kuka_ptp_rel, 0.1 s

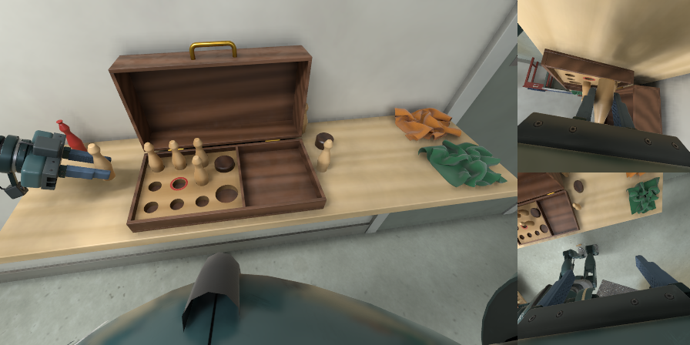R joints 1 143 24 83 -35 111 -165, 331 -348 1331, 0 0 -100, 0 -100 0, 110. L joints 43 61 -43 83 122 -69 101, 508 274 937, 19 -81 -56, 98 18 7, 30. Torso joints 389. Base. Head -8 48. Camera 107 -11 1316, 66 -9 -74, -14 -99 0

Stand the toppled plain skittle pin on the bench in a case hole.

L: PTP_REL {A1 -1.27, A2 0.16, A3 0.51, A4 0.95, A5 1.52, A6 1.52, A7 1.17}
L: GRIP(23.3)
